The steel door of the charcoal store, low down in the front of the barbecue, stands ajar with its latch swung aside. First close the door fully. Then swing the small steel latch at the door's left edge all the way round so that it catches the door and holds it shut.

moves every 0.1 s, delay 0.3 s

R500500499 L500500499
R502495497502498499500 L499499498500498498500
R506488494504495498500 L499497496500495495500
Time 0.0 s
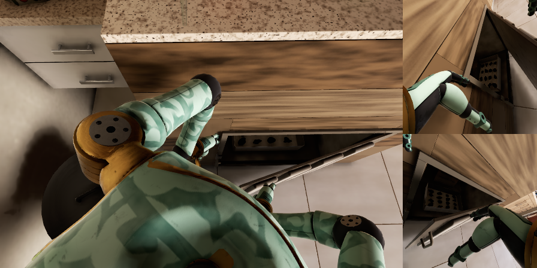C569 R547690263500600500569500572081t513490603i518589604m503590605e566606238 L505691304500600500431500428080t513510603i518411604m503411605e500599307

R510482491505492498500 L498496494501492493500
R512479489507489497500 L497495494501491491500
R513476488508488496500 L497495493500490490500
R513475487508488496500 L498495492500489489500
R514475487508488496500 L498495493501489489500
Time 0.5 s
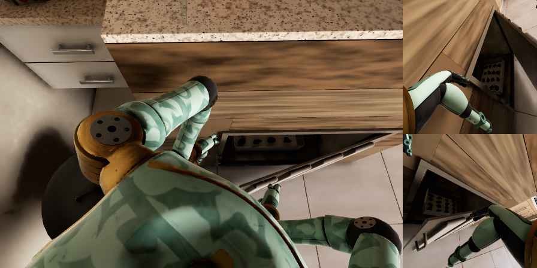C569 R550684261502600506562494578081t513490603i518589604m503590605e570603237 L504689302508600501438506422080t513510603i518411604m503411605e498601307

R514474487508488496500 L497495493501489489500
R514475487508488496500 L497495493501489489500
R513476488508489496500 L497496493500490489500
R512478490507490496500 L498496493500491490500
R511481491506491496500 L498497494500492492500
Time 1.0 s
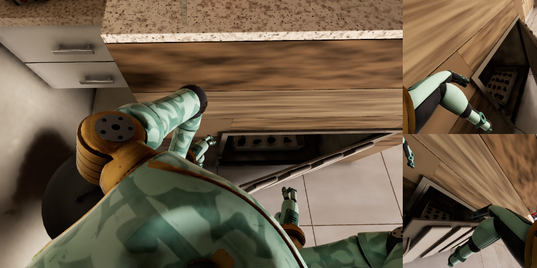C569 R558670255506597523541477588081t513490603i518589604m503590605e579593234 L504686299528596505458517411080t513510603i518411604m503411605e493607306

R507488493504494498500 L498498496500494495500
R502495497
L499500499500500499500
hold
hold
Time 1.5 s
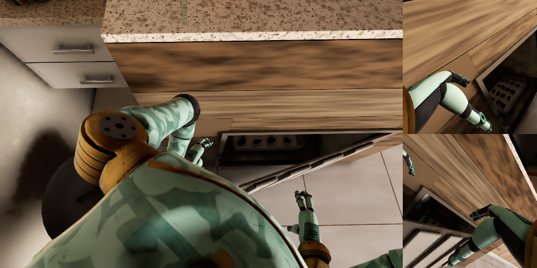C569 R563660251506594534526466590081t513490603i518589604m503590605e584586231 L503685296540591511474523406080t513510603i518411604m503411605e489612304

R499502499 L500501500
R499504499e501504498 L500504500e501503501
R499507500e501507498 L500508499e500508501
R500511500e501510499 L499511499e500511501
R500515499e500514500 L499514500e501514500
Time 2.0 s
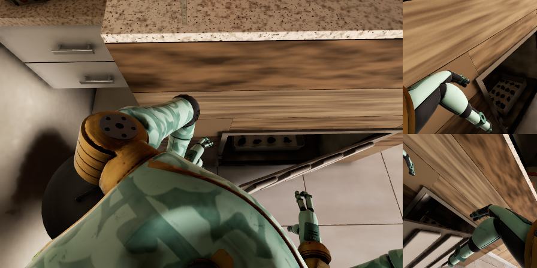C569 R563660251507594534526466590081t513490603i518589604m503590605e584586231 L503685296541591511474523406080t513510603i518411604m503411605e489612303

R499518499e500518500 L500518500e501517500
R499521500e500521500 L500522500e500520499
R499525500e499523500 L499525499e499522498
R499523499e499522500 L499523499e499521499
R500521499e500520501 L499521499e500520500
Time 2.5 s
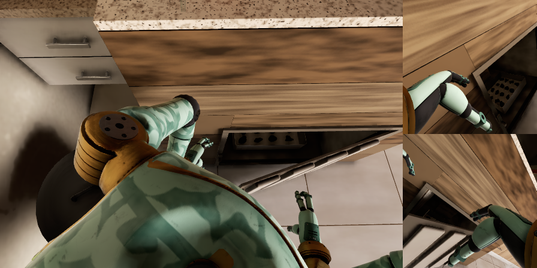C569 R563661251507594534526466590081t513490603i518589604m503590605e585586230 L503685297541591511474523406080t513510603i518411604m503411605e489613303

R500520499e500519501 L500520500e501519501
R499519500e500519500 L500519500e501519501
R499519500e500519500 L500519500e501519501
R500520499e500520500 L499521500e500520500
R500520499e500519500 L499520499e500520500
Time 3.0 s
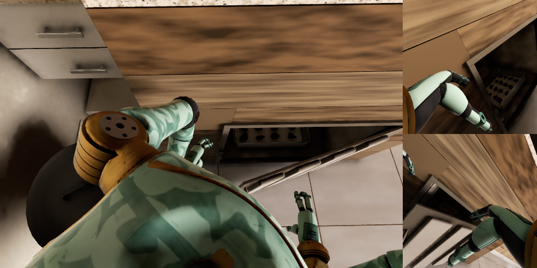C569 R563662251507594534526466590081t513490603i518589604m503590605e584586230 L503686296541591510474523406080t513510603i518411604m503411605e488612303

R499520500e500520500 L500520499e500520500
R499519500e500519501 L500519500e501519501
R500520499e500520501 L499520500e500520500
R500520499e500520500 L499520500e500520500
R499520500e500520500 L500520500e500519501
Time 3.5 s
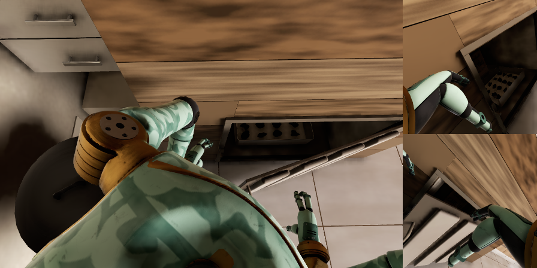C569 R563661251507594534526466590081t513490603i518589604m503590605e585587230 L503686296541591511474523406080t513510603i518411604m503411605e488613303

R499521500e500520500 L500521500e500520500
R499520500e500520500 L500520500e500520500
R500519499e500519501 L499519499e501519501
R500520499e500520501 L499520499e501520500
R499520500e500520500 L500520500e501520500
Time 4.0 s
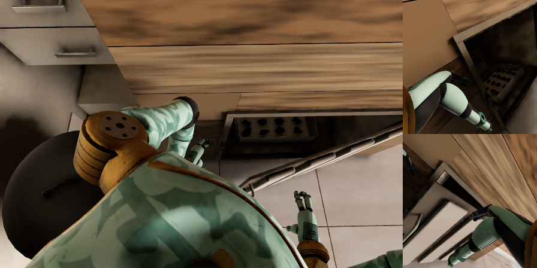C569 R563662251507594534526466590081t513490603i518589604m503590605e585587230 L503686297541591511474523406080t513510603i518411604m503411605e488613303

R499520500e500520500 L500521500e500520500
R500519500e500519500 L500520500e500520501
R500521499e500521500 L499521500e500521500
R500522499e500522500 L499521500e500521500
R499521500e500521500 L500520499e500520500
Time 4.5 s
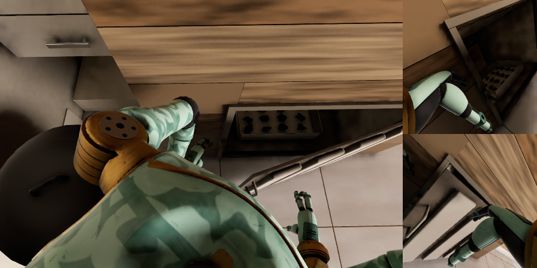C569 R563661251507594534526466590081t513490603i518589604m503590605e585587231 L503686297541591511474523406080t513510603i518411604m503411605e489613303

R499519500e500519500 L500519499e500519500
R500518500e500518501 L500519500e500519500
R500518499e500519501 L500519500e501519501
R499521499e500521500 L499521500e500521500
R499521500e500521500 L499521500e500521500
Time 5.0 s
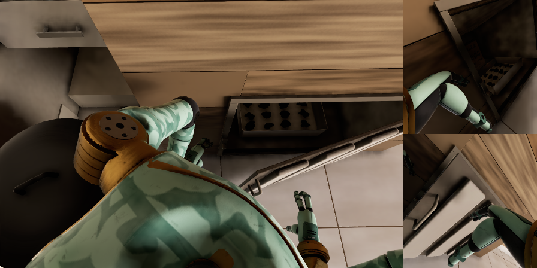C569 R563662251507594534526466590081t513490603i518589604m503590605e585586230 L503686296541591511474523406080t513510603i518411604m503411605e488612303

R500520500e500520500 L500520500e500520500
R500519500e500519500 L500518500e501519501
R500516500e501517500 L500516499e501518502
R500512500e501513501 L500513499e501515503
R499509499e500509501 L499509500e501510501
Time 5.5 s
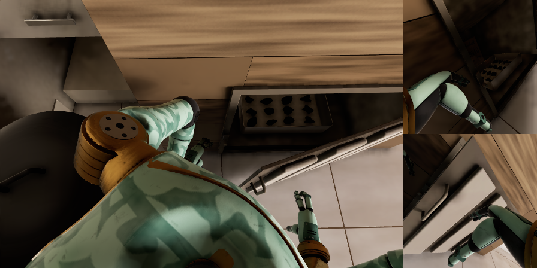C569 R563661251507594534526466590081t513490603i518589604m503590605e585586231 L503686297541591511474523406080t513510603i518411604m503411605e489612303

R499505499e500505500 L499505500e500505500
hold
hold
hold
R498503509502497499500 L502501500500498498500
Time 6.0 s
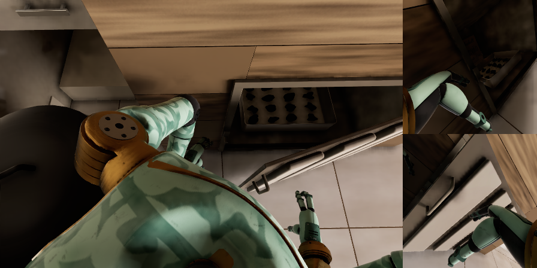C569 R563660251507594534526466590081t513490603i518589604m503590605e585585231 L503684296541591511474523406080t513510603i518411604m503411605e489612304

R496504518503495498500 L503501500500496497500
R495504524504495498500 L504501500501495496500
R493504528504495498500 L504501500501495494500
R491504531503494498500 L505501499500494493500
R489502534503495498500 L506501499500493493500
R488501536502497498500 L506501500500493493500
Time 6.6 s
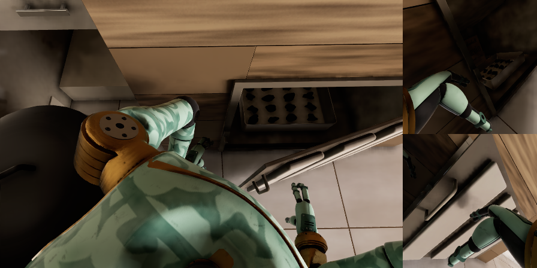C569 R562661260507592538519461590081t513490603i518589604m503590605e582586235 L505685297545588514481525405080t513510603i518411604m503411605e488614302

R489500536501499499500 L506501500500493492500
R490499537 L506501499501492492500
R491499537 L507501499501492492500
R492500537 L507501500500493492500
R494500536 L506501500500493493500
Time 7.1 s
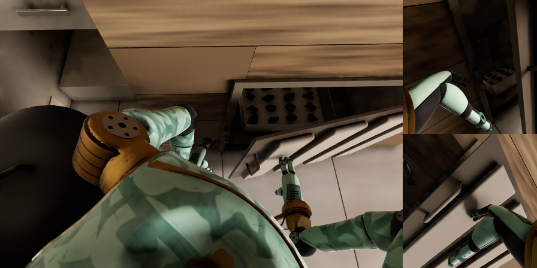C569 R556662277507591542513458590081t513490603i518589604m503590605e577585242 L508685297553582520495526404080t513510603i518411604m503411605e487616299

R495499530 L506501499500493493500
R497499523 L506501499500493493500
R498500517 L506501500500493494500
R499500512 L506500500501494494500
R499500508 L504500499501495495500
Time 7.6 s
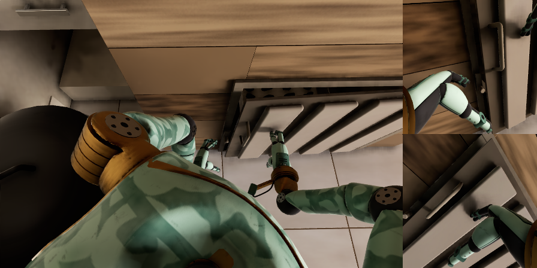C569 R552662298507591542513458590081t513490603i518589604m503590605e569584249 L513685297562573529515526405080t513510603i518411604m503411605e487620293

R499500504 L503500499500496496500
R500499502
hold
Ri501503499
Ri501504499
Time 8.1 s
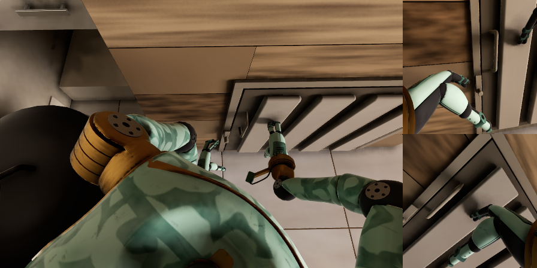C569 R552662304507590542513457590081t513490603i517587605m503590605e567584251 L515685297565567536527525407080t513510603i518411604m503411605e487622291

Ri501505498 L501501501
R500501501 L503503508
R500501502i501506498 L505505515
L506507518
Ri501508497 L508506518
L512500513
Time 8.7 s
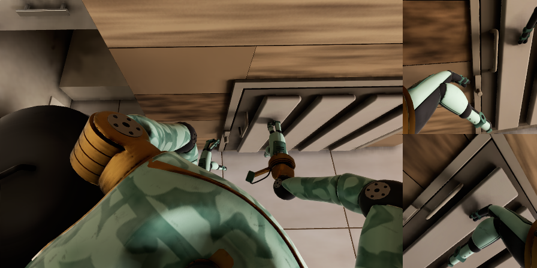C569 R552662304507590542513457589081t513490603i517586605m503589605e567584251 L516686299565567536527525407080t513510603i518411604m503411605e487621291

Ri501509497m500501500 L516495506
Ri501509496 L519496502
Ri502510496m500501500 L521500500500500499500
Ri502510496 L520503500
Ri502511496m500502500 L517506500500500500500
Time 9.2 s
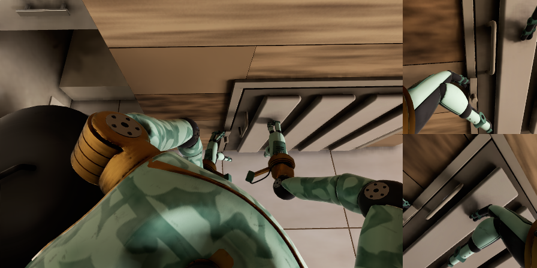C569 R552662304506590543513457589081t513490603i517586605m503589605e567585251 L523687307565567536527525407080t513510603i517411604m503411605e490619293

L515509500
L513511500
Ri502511495 L509511500
Rm500501499 L506509500
Ri502512494 L503505500
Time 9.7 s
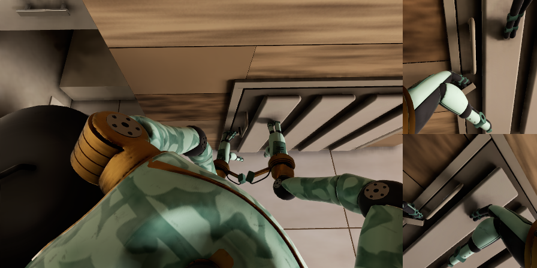C569 R552662304506590543513457589081t513490603i517587605m503590606e567585251 L533690307565566537527525407080t513510603i518411604m503409605e493621285

Lm499502501
hold
Ri502513494 Lm499503501
R500499501 L499500500m499504501
R501499495i502514493m501500500 L498495498
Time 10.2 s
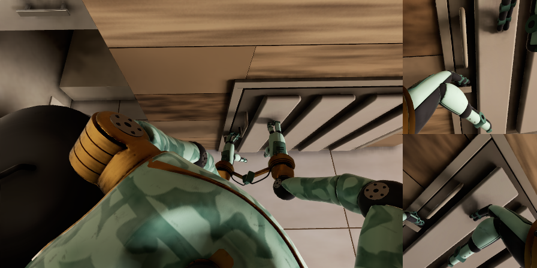C569 R552662304506590542513457589081t513490603i518587605m503590605e567585251 L536693307565567537527525407080t513510603i518411604m504408605e493623279

R503499487m500499500 L495488494
R505499476m500499501 L486483486500503502500
R506499466i499498501 L477480479500506506500m500499499
R506500461i499493503 L470480478500508508500
R506500461i499493503 L465481479500509508500
R505500468i499495502 L463485483500508508500
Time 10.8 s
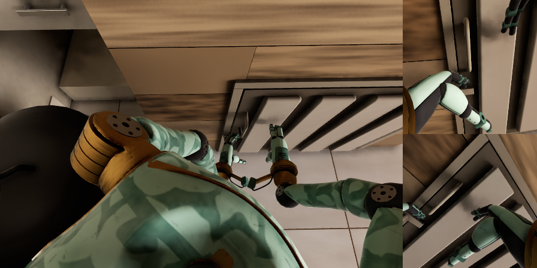C569 R553662298507590542513457589081t513490603i519597601m504590605e569584249 L532688303565568535525525406080t513510603i518411604m503412606e494620287

R504501476 L466489487500507507500
R503501486 L479494492501505504500
hold
R500500499 L499500500500500501500
L499500500
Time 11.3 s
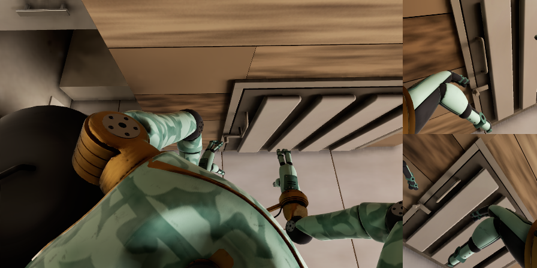C569 R556662280507590542513457589081t513489603i518590604m504590606e576585243 L514679293558577525507526404080t513510603i518411604m503411605e490617297

hold
hold
hold
hold
hold
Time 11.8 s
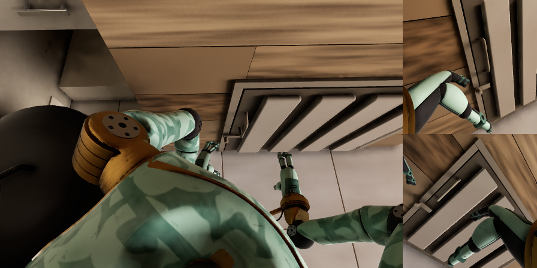C569 R556662279507590542513457590081t513489603i518589604m504590606e576585243 L512679292557578524505526404080t513510603i518411604m503411605e490617297

hold
hold
hold
hold
hold
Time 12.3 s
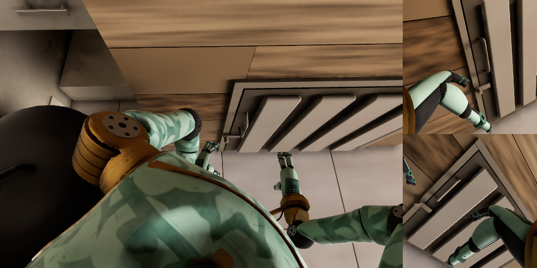C569 R556662279507590542513457590081t513489603i518589604m504590606e576585243 L512679292557578524505526404080t513510603i518411604m503411605e490617297

done
